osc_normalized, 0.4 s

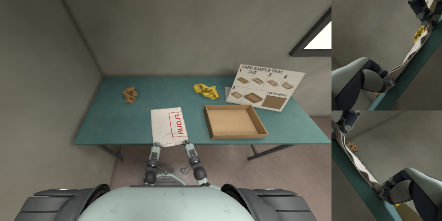R 375 -125 817, 76 17 -63, 60 22 77, 0, tips 13 31 104, 18 42 105, 3 41 107, -11 38 102. L 363 46 812, 77 -6 -63, -62 15 -77, 0, tips 13 -30 105, 17 -43 106, 2 -42 106, -11 -38 102. Base. Head 0 55. Camera 123 -1 1548, 57 0 -82, 0 -100 0

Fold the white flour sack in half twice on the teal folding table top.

[0.125, 0.013, 0.151, 0.003, 0.048, 0.041, 1.00, 0.000, 0.000, 0.000, 0.000, 0.000, 0.000, 0.000, 0.000, 0.000, 0.000, 0.000, 0.000, 0.130, 0.018, 0.153, -0.003, 0.051, -0.110, 1.00, 0.010, -0.027, -0.036, -0.003, 0.021, -0.019, 0.000, 0.013, -0.010, 0.000, 0.000, 0.000, 0.000, 0.000, 0.000, 0.000, 0.000]
